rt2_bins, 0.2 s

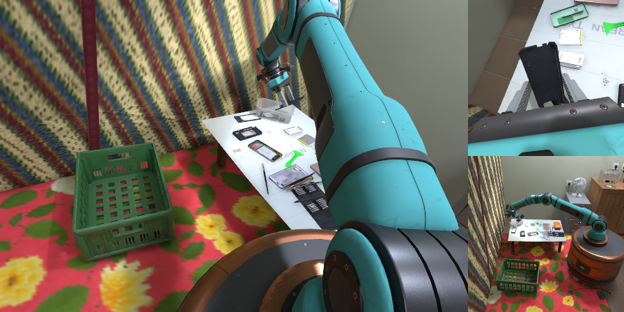R 880 -570 345, -55 -31 -77, -49 87 0, 62. Camera 40 235 903, 66 -43 -62, -48 -87 10

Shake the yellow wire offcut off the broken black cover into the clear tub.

0 125 134 140 141 105 128 133
